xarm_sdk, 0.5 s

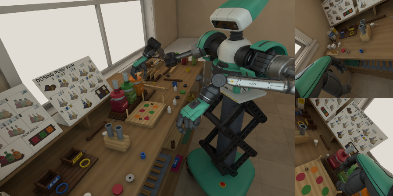R 541 -186 258, 1 0 -100, 97 -24 1, 34, tips 15 22 124, 24 71 125, 6 71 125, -10 40 66, -22 39 60. L 464 315 206, -1 -1 -100, -100 1 1, 38, tips 15 -20 125, 24 -73 125, 7 -73 126, -10 -40 66, -21 -39 60. Base. Camera 735 817 670, -19 -85 -48, -96 27 -10
right.set_servo_cartesian([540.9, -185.7, 257.7, 179.3, -0.3, 76.4])
right.set_gripper_position(302)
right.move_thumb(15.1, 22.0, 124.2)
right.move_index(23.6, 70.7, 125.2)
right.move_middle(6.4, 71.5, 125.2)
right.move_ring(-10.1, 40.3, 66.2)
right.move_little(-21.7, 39.3, 59.5)
left.set_servo_cartesian([464.3, 315.5, 206.0, 179.5, -0.3, -90.4])
left.set_gripper_position(338)
left.move_thumb(14.8, -20.0, 124.7)
left.move_index(24.0, -73.2, 125.1)
left.move_middle(6.6, -73.3, 125.7)
left.move_ring(-9.7, -40.0, 65.9)
left.move_little(-21.5, -39.3, 59.7)
base.move(0.0, 0.0, 0.0)

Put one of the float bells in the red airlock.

right.set_servo_cartesian([441.3, -134.4, 193.0, 179.6, 0.2, 65.7])
right.set_gripper_position(304)
right.move_thumb(15.3, 21.8, 124.2)
right.move_index(23.7, 70.8, 125.2)
right.move_middle(6.4, 71.5, 125.1)
right.move_ring(-10.2, 39.6, 66.3)
right.move_little(-21.5, 39.4, 59.6)
left.set_servo_cartesian([464.3, 315.4, 205.9, 179.5, -0.3, -90.4])
left.set_gripper_position(339)
left.move_thumb(14.7, -20.2, 124.7)
left.move_index(24.0, -73.6, 125.6)
left.move_middle(6.5, -72.9, 125.5)
left.move_ring(-9.7, -40.3, 66.2)
left.move_little(-21.3, -39.3, 59.7)
